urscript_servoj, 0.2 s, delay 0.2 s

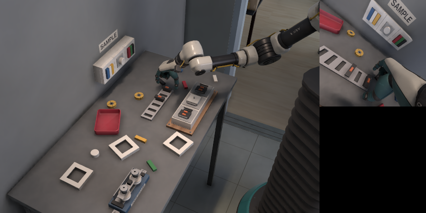R joints 12 34 81 4 -70 52, 468 -539 50, 0 0 -100, 61 -79 0, 51, tips 15 2 125, 15 91 126, 6 44 74, -10 40 66, -21 39 59. Torso joints 440. Base. Camera 1017 541 1042, -31 -66 -68, -90 43 0
servoj([0.2128, 0.5859, 1.4103, 0.0768, -1.2178, 0.9015])
rq_move(121)
set_thumb([0.015, 0.002, 0.125])
set_index([0.015, 0.091, 0.126])
set_middle([0.006, 0.044, 0.074])
set_ring([-0.010, 0.040, 0.066])
set_little([-0.021, 0.039, 0.059])
set_torso([0.440])
set_base([0.000, 0.000, 0.0000])

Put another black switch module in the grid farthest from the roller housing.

servoj([0.2132, 0.5633, 1.3584, 0.0548, -1.1667, 0.9021])
rq_move(193)
set_thumb([0.015, 0.021, 0.125])
set_index([0.015, 0.071, 0.126])
set_base([0.000, 0.000, -0.0001])
